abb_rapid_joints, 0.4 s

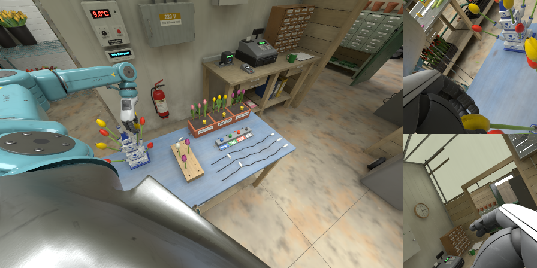R joints 95 50 -38 126 -127 78 -61, 435 -153 854, 57 79 -22, 81 -51 27, 96, tips 15 -12 123, 21 106 124, 4 106 125. L joints 50 88 -61 90 -73 100 41, 269 530 345, 11 11 -99, 76 63 16, 20, tips 15 -28 124, 22 -64 125, 4 -63 125. Torso joints 523. Base. Head 34 49. Camera 83 44 778, 55 37 -75, 56 -83 0
T_ROB_R: MoveAbsJ [95.3,50.3,-37.7,126.1,-126.7,78.5,-61.3], vmax, fine, tool0;
T_ROB_R: g_MoveTo 96.0;
T_ROB_R: Set_thumb [15.0,-12.0,123.1];
T_ROB_R: Set_index [21.2,105.6,124.3];
T_ROB_R: Set_middle [4.0,106.3,125.3];
T_ROB_L: MoveAbsJ [50.1,88.0,-60.8,89.6,-73.5,100.0,40.8], vmax, fine, tool0;
T_ROB_L: g_MoveTo 20.4;
T_ROB_L: Set_thumb [15.3,-28.2,124.0];
T_ROB_L: Set_index [21.6,-63.9,124.9];
T_ROB_L: Set_middle [3.8,-63.3,125.2];
Set_torso [523.0];
Set_base [0.0,0.0,0.0];
Set_head [34.3,48.6];

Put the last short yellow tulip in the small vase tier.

T_ROB_L: MoveAbsJ [48.7,87.5,-61.8,87.5,-73.4,98.4,38.4], vmax, fine, tool0;
T_ROB_L: g_MoveTo 5.6;
T_ROB_L: Set_thumb [15.3,-31.2,123.4];
T_ROB_L: Set_index [21.5,-62.9,124.6];
T_ROB_L: Set_middle [3.8,-61.9,124.8];
Set_base [0.1,-0.2,0.0];
